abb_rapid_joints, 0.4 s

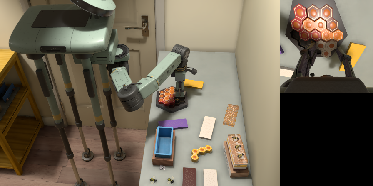R joints 78 103 -72 132 -69 95 58, 554 -54 52, 0 -1 -100, 2 100 -1, 61. Torso joints 589. Base. Camera 506 -1365 1242, -9 73 -68, 100 7 -6
MoveAbsJ [78.1,102.6,-71.8,132.1,-68.7,94.8,57.9], vmax, fine, tool0;
g_MoveTo 61.2;
Set_torso [588.7];
Set_base [0.0,0.0,0.0];

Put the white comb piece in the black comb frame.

MoveAbsJ [78.2,102.1,-73.0,132.6,-69.9,94.1,58.0], vmax, fine, tool0;
g_MoveTo 55.9;
Set_base [-0.2,-0.2,0.0];
